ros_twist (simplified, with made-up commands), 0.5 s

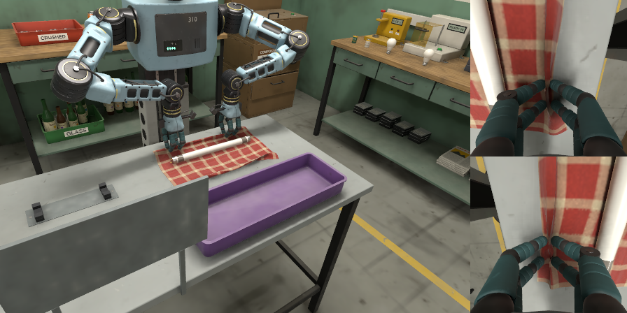R 255 -112 15, 0 0 -100, 100 0 0, 4, tips 19 -9 131, 19 11 131, -19 11 131, -19 -15 131. L 261 128 15, 0 0 -100, -100 0 0, 4, tips 18 9 131, 19 -11 131, -19 -10 131, -19 11 131. Base. Camera 1205 -506 673, -67 48 -56, 54 84 6

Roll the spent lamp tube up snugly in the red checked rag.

right_twist: {linear: {x: 0.014, y: 0.000, z: 0.023}, angular: {x: 0.00, y: 0.00, z: 0.00}}
right_gripper: {position: 0.000}
right_thumb: {thumb_x: 0.000, thumb_y: 0.003, thumb_z: -0.001}
right_index: {index_x: 0.000, index_y: -0.009, index_z: -0.001}
right_middle: {middle_x: 0.000, middle_y: -0.012, middle_z: 0.001}
right_ring: {ring_x: 0.000, ring_y: 0.011, ring_z: -0.001}
left_twist: {linear: {x: 0.015, y: -0.001, z: 0.021}, angular: {x: 0.00, y: 0.00, z: 0.00}}
left_gripper: {position: 0.000}
left_thumb: {thumb_x: 0.000, thumb_y: -0.001, thumb_z: 0.000}
left_index: {index_x: 0.000, index_y: 0.000, index_z: 0.001}
left_middle: {middle_x: 0.000, middle_y: 0.009, middle_z: 0.000}
left_ring: {ring_x: 0.000, ring_y: -0.012, ring_z: 0.000}
cmd_vel: {linear: {x: 0.000, y: 0.000}, angular: {z: 0.000}}
